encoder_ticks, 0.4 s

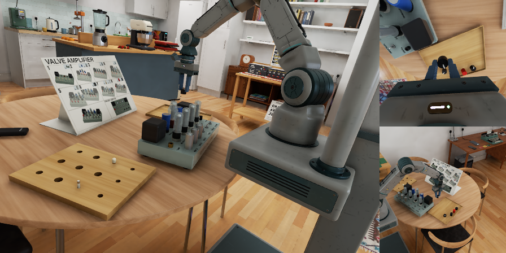R joints 23 36 21 96 -16 51 -89, 594 -73 903, 0 0 -100, 100 6 0, 26. Torso joints 484. Base. Camera -99 772 1128, 56 -75 -35, -77 -63 13
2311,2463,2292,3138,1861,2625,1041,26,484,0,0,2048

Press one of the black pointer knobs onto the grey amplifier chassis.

2227,2273,2226,3363,1967,2568,1458,16,484,0,0,2048
